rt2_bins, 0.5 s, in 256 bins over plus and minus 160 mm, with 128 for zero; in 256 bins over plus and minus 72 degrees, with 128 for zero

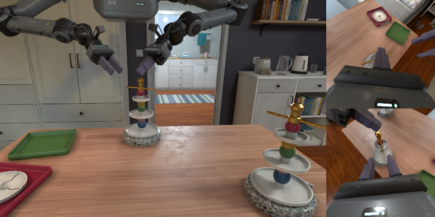R 348 -70 1094, 51 57 -64, 74 -67 0, 38. L 433 22 1098, 36 -68 -64, -89 -46 0, 0. Base. Camera 1161 -49 1186, -93 20 -30, 21 98 1

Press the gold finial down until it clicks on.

0 128 128 128 128 128 128 153 128 128 121 128 128 128 255 128 128 128
